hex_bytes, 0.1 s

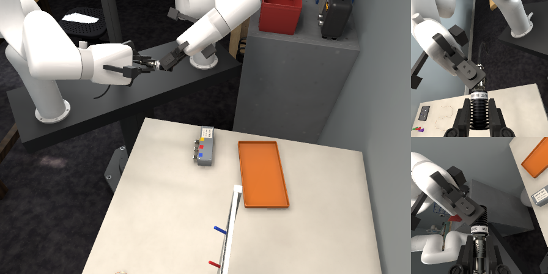R -145 570 725, 82 34 46, -9 87 -48, 17. L -75 565 738, -78 53 -33, 12 65 75, 24. Camera 856, 3 77 64, 100 -4 0

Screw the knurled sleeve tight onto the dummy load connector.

7FB82180898180A99BFF5800800800800800800FF4
